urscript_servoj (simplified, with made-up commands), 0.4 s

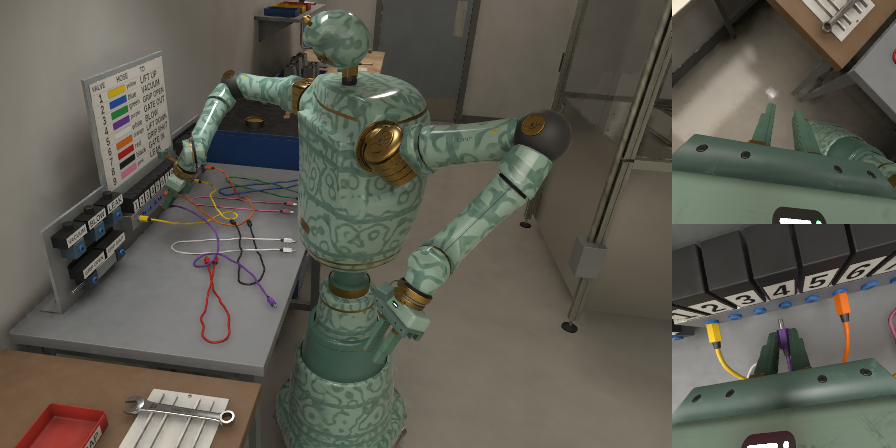R joints 94 66 -123 114 62 -74 121, 456 -395 109, 42 -28 -87, -53 -85 1, 16. L joints 49 129 -103 138 33 -14 57, 190 480 153, 50 0 -87, -1 -100 0, 25. Torso joints 420. Base. Camera 595 1110 827, -39 -79 -47, -91 41 5
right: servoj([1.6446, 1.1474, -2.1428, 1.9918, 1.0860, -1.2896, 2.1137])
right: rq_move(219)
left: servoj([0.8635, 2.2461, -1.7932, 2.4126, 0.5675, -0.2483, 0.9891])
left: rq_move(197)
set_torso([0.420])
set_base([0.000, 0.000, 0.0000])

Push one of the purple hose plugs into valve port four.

right: servoj([1.6431, 1.1688, -2.1398, 1.9689, 1.0815, -1.2578, 2.0668])
right: rq_move(255)
set_base([0.000, 0.000, -0.0005])
